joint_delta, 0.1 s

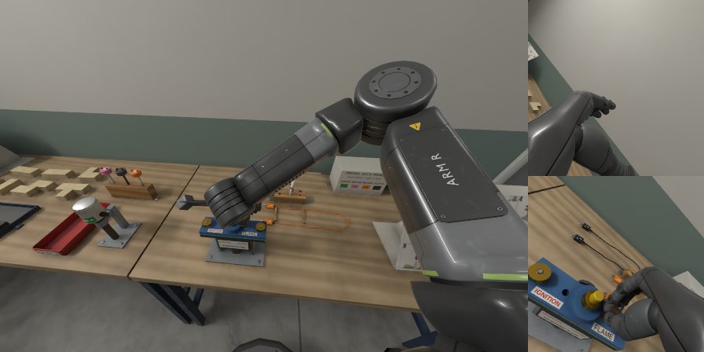R joints 117 14 -118 119 71 -82 125, 410 -50 1000, 1 -5 -100, 94 -34 2, 1, tips 18 38 124, 25 49 124, 6 58 126, -10 43 55, -22 42 51. L joints 25 120 34 141 -113 50 -20, 332 186 1448, 71 -70 -8, -70 -68 -19, 96, tips 15 12 123, 21 -106 124, 4 -106 125, -13 -107 122, -28 -104 102. Torso joints 325. Base. Head -15 38. Camera 83 -20 1428, 75 -21 -63, -26 -97 1

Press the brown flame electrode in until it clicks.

R501503501500498502499503t500499499i500503500m501503500r500499500l500500500 L499501500500499500501500 B500500500
